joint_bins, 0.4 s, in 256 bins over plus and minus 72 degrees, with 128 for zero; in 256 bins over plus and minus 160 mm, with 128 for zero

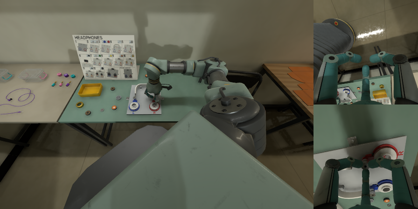R joints 52 60 -61 117 -147 115 96, 409 -318 37, 0 0 -100, -13 99 0, 15, tips 0 -16 132, 13 7 132, -13 8 132. L joints 74 80 -60 134 -127 128 74, 314 369 199, 0 0 -100, 42 91 0, 22, tips 0 19 133, 17 -10 132, -17 -9 133. Torso joints 361. Base. Head -41 55. Camera 78 -47 584, 42 -37 -82, -66 -75 0

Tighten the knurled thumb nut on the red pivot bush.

118 125 142 128 119 139 186 1 128 129 127 126 127 127 130 127 126 128 128 128 128 128 128 128 40 128 128 128 128 128 128 128 128 128 128 128 128 128 128 128
